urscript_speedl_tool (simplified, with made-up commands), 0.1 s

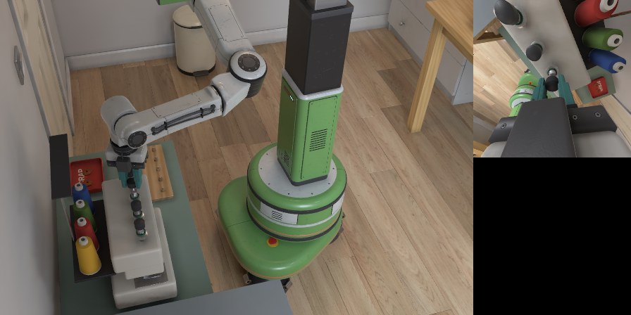R -270 1097 1069, 0 100 0, -100 0 10, 26. Base. Camera 2128, 0 69 73, 100 0 0

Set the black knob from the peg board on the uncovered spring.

speedl(in_tool([-0.004, 0.001, 0.023, 0.00, 0.00, 0.00]), a=5)
rq_move(255)
set_base([0.000, 0.000, 0.00])
